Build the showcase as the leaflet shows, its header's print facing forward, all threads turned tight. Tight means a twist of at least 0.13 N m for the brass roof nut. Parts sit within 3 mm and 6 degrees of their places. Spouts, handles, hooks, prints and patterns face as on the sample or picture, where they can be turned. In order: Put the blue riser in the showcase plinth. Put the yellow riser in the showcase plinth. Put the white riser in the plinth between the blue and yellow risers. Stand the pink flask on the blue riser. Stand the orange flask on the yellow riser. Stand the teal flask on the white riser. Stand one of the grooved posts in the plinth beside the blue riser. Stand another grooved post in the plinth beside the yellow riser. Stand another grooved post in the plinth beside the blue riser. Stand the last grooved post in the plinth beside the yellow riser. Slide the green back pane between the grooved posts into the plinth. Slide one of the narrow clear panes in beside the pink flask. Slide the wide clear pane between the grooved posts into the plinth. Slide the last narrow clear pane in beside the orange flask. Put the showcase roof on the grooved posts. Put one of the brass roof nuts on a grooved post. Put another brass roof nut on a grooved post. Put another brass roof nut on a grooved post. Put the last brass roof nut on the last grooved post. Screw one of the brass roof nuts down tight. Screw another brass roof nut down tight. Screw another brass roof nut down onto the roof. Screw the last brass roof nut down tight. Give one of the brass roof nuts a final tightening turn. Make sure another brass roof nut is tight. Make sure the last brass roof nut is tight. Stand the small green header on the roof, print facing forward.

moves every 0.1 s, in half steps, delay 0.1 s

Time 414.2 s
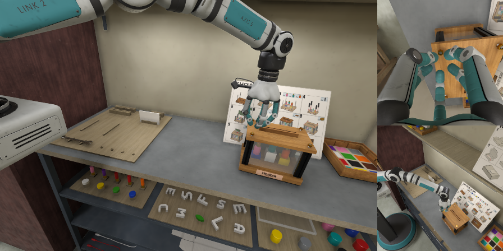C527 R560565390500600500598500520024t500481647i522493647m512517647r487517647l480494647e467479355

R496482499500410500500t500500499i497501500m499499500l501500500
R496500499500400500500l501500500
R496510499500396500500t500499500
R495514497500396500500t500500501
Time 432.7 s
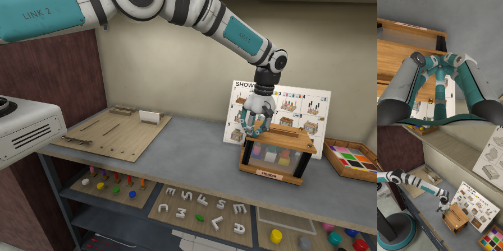C527 R560578390500600500461500592008t500488646i511496646m507510645r493510645l488497645e469483356

R498500499500604500500t500507496r505492495l510501495
R498498499500606500500
R498498499501606498500t500508496i488504493r505491495l511502494
R498500499501604498500
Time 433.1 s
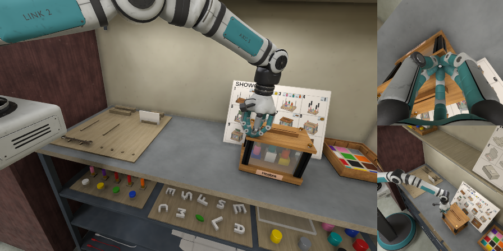C527 R560578390500600500538500592008t500488646i511496646m507510645r493510645l488496645e469484356

R498500499500604500500
R498500499500604500500
R498500499500604500500t500507496i489504494m494492495r504493495l509501495
R497500498500604500500
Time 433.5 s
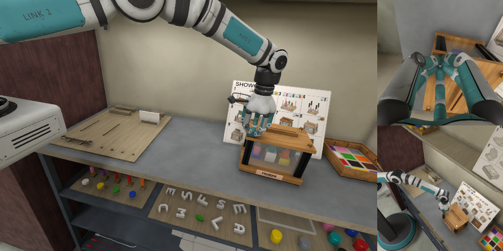C527 R560578390500600500592500539008t500488646i511496646m507510645r493510645l488497645e469484356

R497500498501606498500i490504494m495493495
R497500498501606498500t500506496r503494496l508500495
R498500496500604500500
R498500496500604500500t500507496r504493496l509500495
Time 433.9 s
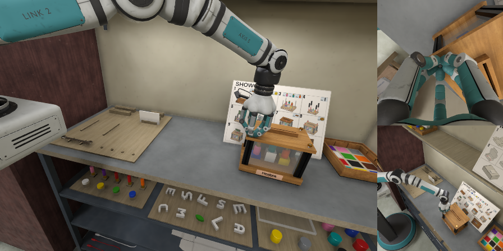C527 R560578390500600500592500462008t500488646i511496646m507510645r493510645l488496645e469483356

R498498496500604500500t500509495i487505492m494491493r506491494l512502493
R497498498500604500500t500510494i486505491m493490492r507490493l513502492
R497498498500606500500m493490493
R497498498500606500500
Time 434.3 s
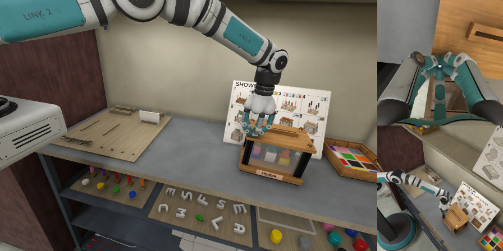C527 R560578390500600500539500408007t500488645i511496645m506509644r493509645l489496645e469484356

R495504497500604500500t500505497i491503494m496494496r505494495l508504495
R497504498500604500500t500505498i490504494m495493496r505493495l509504495
R497504498500604500500t500494503i505499503m504506504r496505503l494499503
R497506498500604500500t500496502i502499501m502503502r498503502l497499502
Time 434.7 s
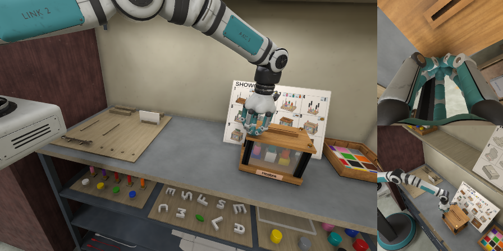C527 R560577390500600501471501404001t500492643i508497644m505507643r494507643l490497643e469483356

R497506498499604502500t500500499i496500498m499499499r501498499l502500499
R497504498499578502500m497496497
R496502499500536500500t500504498i495503497r503495497l506501497
Rt500503499
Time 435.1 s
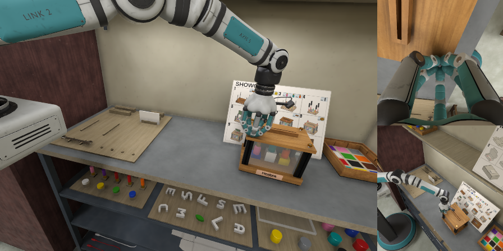C527 R560577390500600500414500448008t500488645i511496645m507510644r493510645l488497645e469484356

hold
Rr502496498l504501498
R497500498500496500500t500501499i498501499m499498499r501498499l502501499
R497498498500494500500t500500499i500499500m501500500r500501500l499500500
R497496498500488500500t500499500i501500500
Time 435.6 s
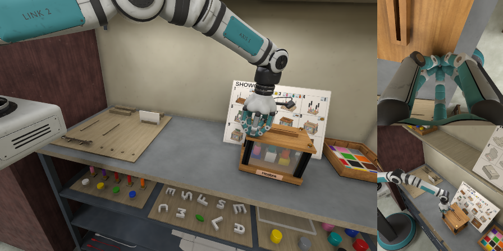C527 R560577390500600500414500449007t500488645i511497646m507510645r493510645l488497645e469484356

R497494498500480500500t500499500i501500500m500501500r499501500
R497494500500454500500t500499500i501500500m500501500l499500500
R497494500501422498500t500498500i502500500m501502500r499501500l498499500
R497496498501402498500t500497500i504499500m502502500r499502500l497499500
